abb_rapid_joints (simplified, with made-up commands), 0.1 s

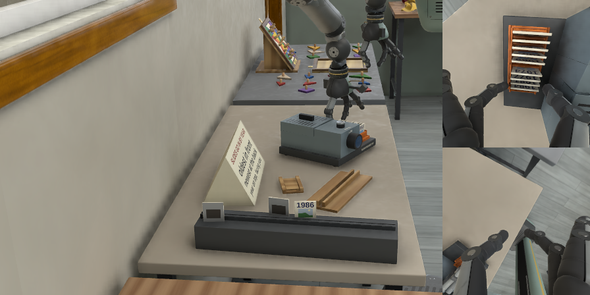R joints 103 84 -120 126 -75 -9 -94, 350 -412 192, 0 0 -100, -72 -70 0, 27, tips 0 -23 145, 23 99 132, 0 21 147, -23 103 129. L joints 84 1 -120 99 -57 -11 80, 377 -53 82, -1 -8 -100, 28 96 -7, 60, tips 0 56 143, 23 -103 128, 0 -21 145, -23 -103 128. Torso joints 846. Base. Camera -139 1845 702, 42 -84 -34, -90 -43 -6
T_ROB_R: MoveAbsJ [102.8,84.3,-120.0,125.9,-74.9,-9.2,-94.4], v10, fine, tool0;
T_ROB_R: g_MoveTo 26.6;
T_ROB_R: Set_thumb [0.0,-22.9,144.7];
T_ROB_R: Set_index [23.0,99.2,132.2];
T_ROB_R: Set_middle [0.0,21.4,146.8];
T_ROB_R: Set_ring [-23.0,102.7,128.9];
T_ROB_L: MoveAbsJ [84.2,1.3,-119.8,99.4,-56.7,-10.7,79.9], v10, fine, tool0;
T_ROB_L: g_MoveTo 59.8;
T_ROB_L: Set_thumb [0.0,56.3,143.2];
T_ROB_L: Set_index [23.0,-103.4,128.0];
T_ROB_L: Set_middle [0.0,-21.1,145.2];
T_ROB_L: Set_ring [-23.0,-103.5,128.0];
Set_torso [846.4];
Set_base [0.0,0.0,0.0];

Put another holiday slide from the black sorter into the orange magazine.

T_ROB_R: MoveAbsJ [102.8,84.3,-120.0,125.9,-74.9,-9.3,-94.3], v10, fine, tool0;
T_ROB_R: g_MoveTo 27.1;
T_ROB_R: Set_thumb [0.0,-23.0,144.6];
T_ROB_R: Set_index [23.0,101.8,129.8];
T_ROB_R: Set_middle [0.0,21.3,146.8];
T_ROB_L: MoveAbsJ [84.2,1.4,-119.8,99.5,-56.7,-10.7,79.9], v10, fine, tool0;
T_ROB_L: g_MoveTo 58.8;
T_ROB_L: Set_thumb [0.0,52.3,145.2];
T_ROB_L: Set_index [23.0,-103.9,127.9];
T_ROB_L: Set_middle [0.0,-23.7,146.2];
T_ROB_L: Set_ring [-23.0,-103.5,127.9];
